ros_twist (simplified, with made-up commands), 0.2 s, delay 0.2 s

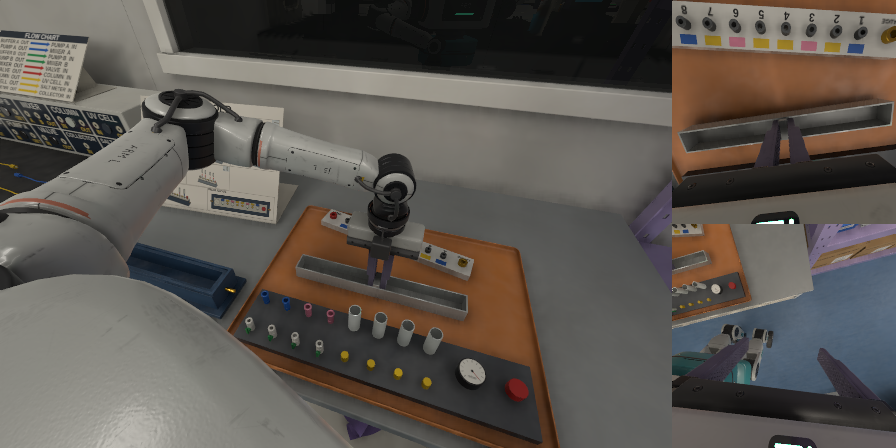R 307 -316 405, 0 0 -100, 0 -100 0, 128. L 472 222 31, 0 -1 -100, 37 -93 0, 14. Base. Head 40 42. Camera 134 54 529, 57 48 -67, 64 -77 0

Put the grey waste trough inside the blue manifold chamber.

right_twist: {linear: {x: 0.000, y: 0.000, z: 0.000}, angular: {x: 0.00, y: 0.00, z: 0.00}}
right_gripper: {position: 0.128}
left_twist: {linear: {x: -0.007, y: 0.008, z: 0.119}, angular: {x: 0.00, y: 0.00, z: 0.00}}
left_gripper: {position: 0.000}
cmd_vel: {linear: {x: 0.000, y: 0.000}, angular: {z: 0.00}}
head: {pan: 0.00, tilt: 0.00}
